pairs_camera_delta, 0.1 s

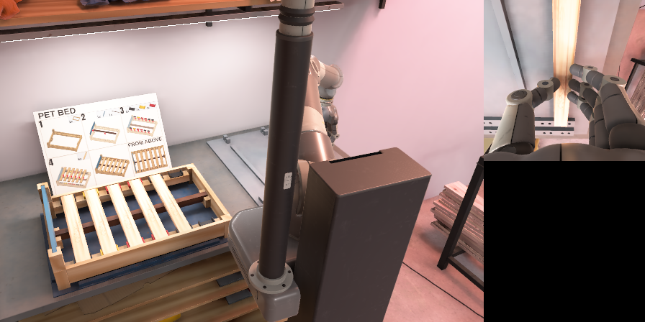R 306 -71 1705, -4 84 54, 91 -19 36, 15, tips 0 -20 176, 30 18 178, 0 18 178, -30 18 178. Base. Camera 919, 3 -84 -54

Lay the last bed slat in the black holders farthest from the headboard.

position x=-37 y=+6 z=-29 rotation rx=+0.0 ry=+0.0 rz=-0.1 grip=-15 thumb thumb_x=+0 thumb_y=+9 thumb_z=-4 index index_x=+0 index_y=-4 index_z=-1 middle middle_x=+0 middle_y=-4 middle_z=-1 ring ring_x=+0 ring_y=-4 ring_z=-1 | base forward=+0 left=+0 turn_left=+0.0
